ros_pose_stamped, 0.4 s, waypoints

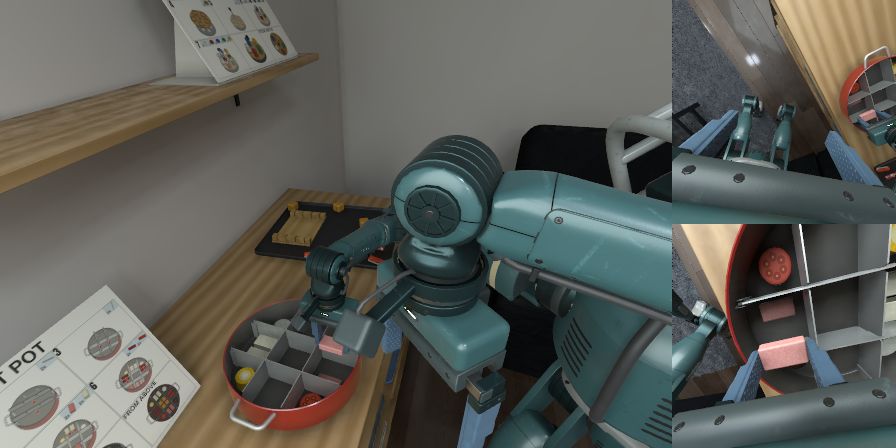R 374 -387 100, 0 -1 -100, 66 -76 1, 54. L 413 -52 402, 0 0 -100, 0 -100 0, 110. Base. Camera 574 121 725, -35 -78 -52, -90 44 -6
right_pose: {position: {x: 0.3744, y: -0.3871, z: 0.1001}, orientation: {x: 0.937, y: 0.350, z: -0.002, w: 0.004}}
right_gripper: {position: 0.0545}
left_pose: {position: {x: 0.4134, y: -0.0517, z: 0.4019}, orientation: {x: -1.000, y: 0.000, z: 0.000, w: 0.000}}
left_gripper: {position: 0.1100}
base: {forward: 0.0000, left: 0.0000, turn_left: 0.000}

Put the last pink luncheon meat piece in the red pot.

right_pose: {position: {x: 0.3733, y: -0.3873, z: 0.0528}, orientation: {x: 0.937, y: 0.350, z: -0.003, w: 0.003}}
right_gripper: {position: 0.0527}
